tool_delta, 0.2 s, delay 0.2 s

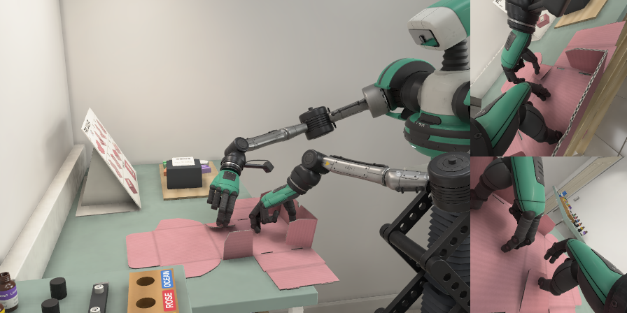R -38 481 1160, -26 93 -25, -2 -26 -97, 39, tips 15 20 125, 24 74 125, 6 74 125, -9 40 66, -22 39 59. L 100 500 1145, -1 100 -2, 97 1 -25, 77, tips 14 -1 125, 23 -94 126, 7 -92 125, -10 -40 65, -21 -39 59. Base. Camera 1377, 0 25 97, 100 1 0

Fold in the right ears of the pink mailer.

R490489483497500501501t500498500i500501500m500500500r500500500l500500500 L499502510499500500501t501500500i500501500m500498501r500500500l501500500 B500500500
